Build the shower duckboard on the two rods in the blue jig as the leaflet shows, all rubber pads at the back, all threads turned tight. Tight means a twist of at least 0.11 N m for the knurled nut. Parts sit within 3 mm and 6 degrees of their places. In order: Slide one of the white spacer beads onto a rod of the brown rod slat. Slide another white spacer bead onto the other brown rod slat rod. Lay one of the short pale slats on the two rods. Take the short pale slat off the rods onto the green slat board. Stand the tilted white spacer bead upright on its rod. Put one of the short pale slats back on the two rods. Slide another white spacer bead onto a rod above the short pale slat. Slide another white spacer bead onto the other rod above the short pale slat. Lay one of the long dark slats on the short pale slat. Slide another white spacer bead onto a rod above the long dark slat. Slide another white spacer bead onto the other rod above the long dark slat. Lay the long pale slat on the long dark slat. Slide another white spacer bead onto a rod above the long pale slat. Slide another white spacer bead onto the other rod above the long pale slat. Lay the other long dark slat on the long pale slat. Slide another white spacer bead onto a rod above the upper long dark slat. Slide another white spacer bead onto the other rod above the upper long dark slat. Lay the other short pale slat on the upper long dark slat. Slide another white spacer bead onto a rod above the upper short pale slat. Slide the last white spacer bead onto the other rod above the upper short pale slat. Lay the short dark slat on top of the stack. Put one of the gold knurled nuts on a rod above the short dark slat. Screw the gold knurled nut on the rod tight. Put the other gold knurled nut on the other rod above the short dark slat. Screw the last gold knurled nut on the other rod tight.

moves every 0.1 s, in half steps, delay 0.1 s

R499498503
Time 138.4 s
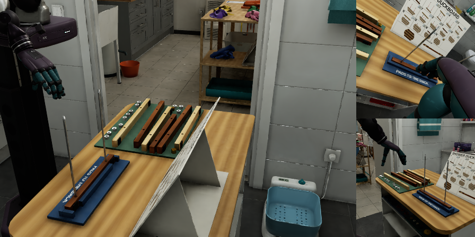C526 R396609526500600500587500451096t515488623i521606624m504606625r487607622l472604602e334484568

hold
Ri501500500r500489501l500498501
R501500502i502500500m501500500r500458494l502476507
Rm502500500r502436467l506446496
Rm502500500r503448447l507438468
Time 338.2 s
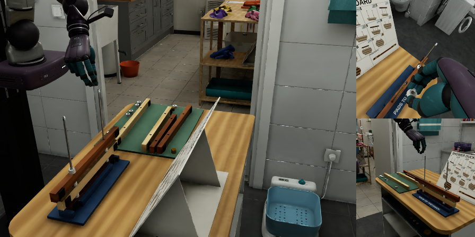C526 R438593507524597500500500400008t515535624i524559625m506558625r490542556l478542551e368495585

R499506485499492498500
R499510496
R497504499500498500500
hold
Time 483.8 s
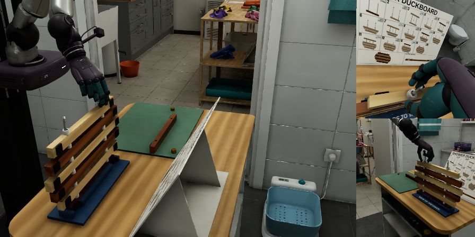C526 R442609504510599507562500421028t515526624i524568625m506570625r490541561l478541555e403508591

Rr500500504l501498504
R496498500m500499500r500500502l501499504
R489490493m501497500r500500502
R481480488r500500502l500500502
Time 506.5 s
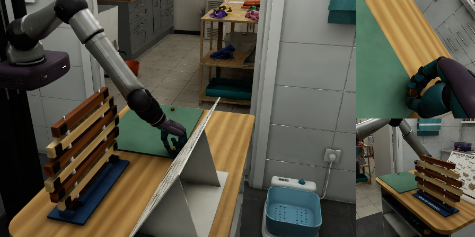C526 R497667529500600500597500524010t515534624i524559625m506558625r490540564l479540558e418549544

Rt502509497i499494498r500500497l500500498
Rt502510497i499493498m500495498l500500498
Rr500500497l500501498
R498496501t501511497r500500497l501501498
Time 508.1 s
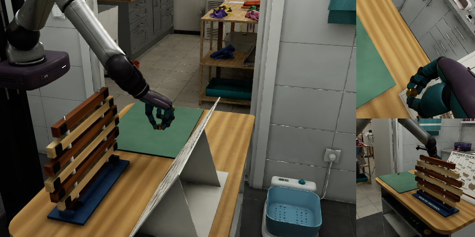C526 R482633513501600500597500524008t515535624i524558625m506558625r490543556l478542551e403525548

R432420427
R430424426
R427428425
R426430423
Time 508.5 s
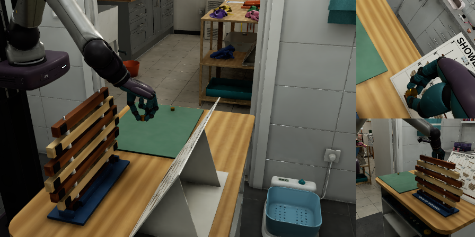C526 R470619500500600500597500524008t515535624i524558625m506558625r490543556l478542551e394520546

R426434423
R423438420
R422442418
R420446417e475512473
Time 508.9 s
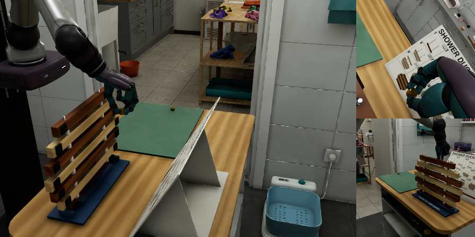C526 R457607485500600500597500524008t515535624i524558625m506558625r490543556l478542551e388519543

R420448417
R420450417
R420450417t503513496
R421452419
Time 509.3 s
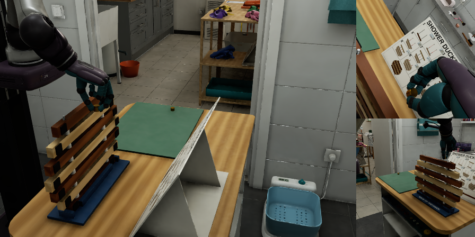C526 R443598469500600500597500524008t515535624i524558625m506558625r490543556l478542551e383523536

R428462427
R440476437
R459496460
R477510479
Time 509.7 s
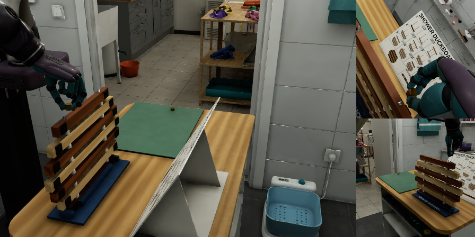C526 R430592456500600500597500524008t515534624i524558625m506557625r490543556l478542551e379530529

R491512493
hold
hold
hold
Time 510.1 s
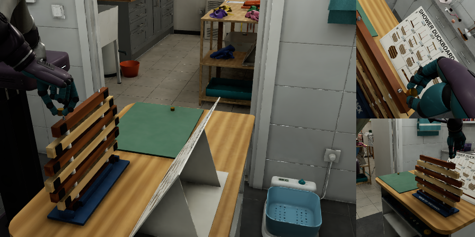C526 R429594454500600500597500524008t515534624i524558625m506557625r490543556l478542551e378531527

R497498503
hold
R498500511
R498502524
R499504530
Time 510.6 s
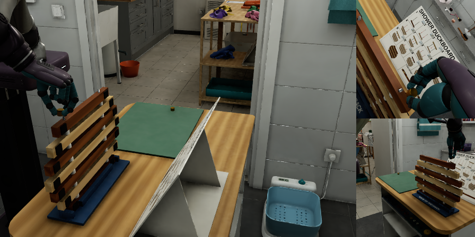C526 R428594455500600500597500524008t515534624i524558625m506557625r490543556l478542551e378530529

R498504524
R499504513
R498506507
R498508505
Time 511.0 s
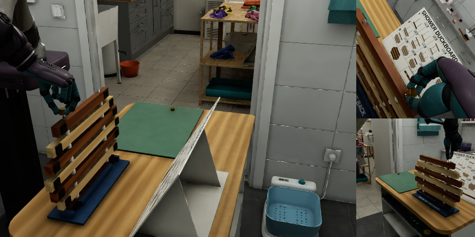C526 R428596458500600500597500524008t515534624i524558625m506557625r490543556l478542551e378527531

R499510503t503513496i497491497
R499508503
R499508503
R497506503500508500500
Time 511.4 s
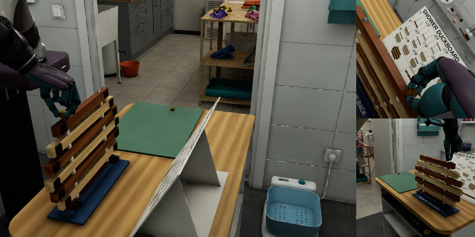C526 R428598458500600500597500524009t516534624i523559626m506557625r490543556l478542551e378527530

R497502503500520500500
R497500503501540502500
R500500504501560502500
R500500504498580501500e516440567
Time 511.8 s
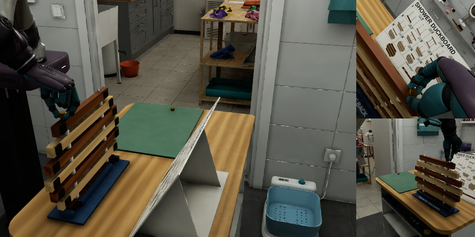C526 R428598458500600500600500502009t515534624i523558626m506557625r490543556l478542551e378522535

R500500504498596501500
R498500505498606501500
R498500505500612500500
R498500505500612500500
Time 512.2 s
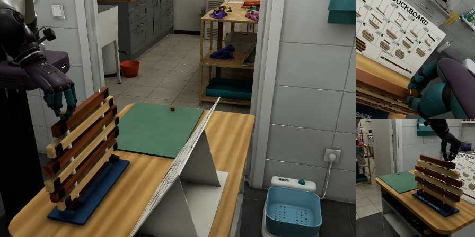C526 R428598458500600501582501442008t515534624i523558626m506557625r490543556l478542551e383512550

R500502504501612502500
R501502504499612503500e628526587
R501502504499612503500
R503500503499612503500
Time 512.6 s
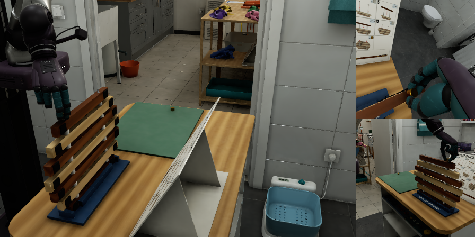C526 R428598458500600502525501403008t515534624i523558626m506557625r490543556l478542551e403514565

R503500503499612503500e647612556
R503498501499612503500
R503498501499612503500
R501500502499612503500
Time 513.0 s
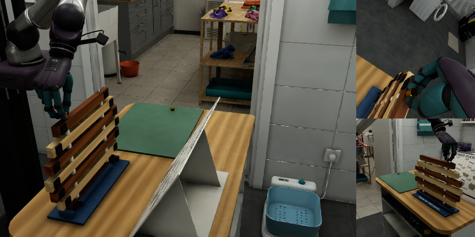C526 R429598458501600501449501414009t515534624i523558626m506557625r490543556l478542551e425534571

R501500502499612503500
R500500500501608502500
R500500500501598502500
R496500501501580502500
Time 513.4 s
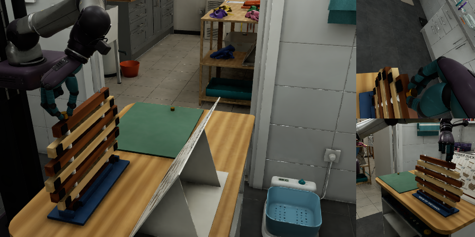C526 R429598458501600499408500462009t515534624i523558625m506557625r490543556l478542551e428550559

R496500501503562501500t502514496m500496499
R496500501503540501500
R496500501503522501500
R499500503
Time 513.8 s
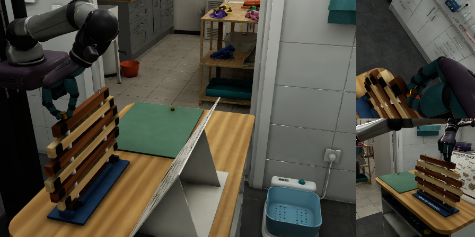C526 R429598458500600500401500484009t514534624i523558625m506558625r490543556l478542551e424555548

hold
hold
hold
hold
hold
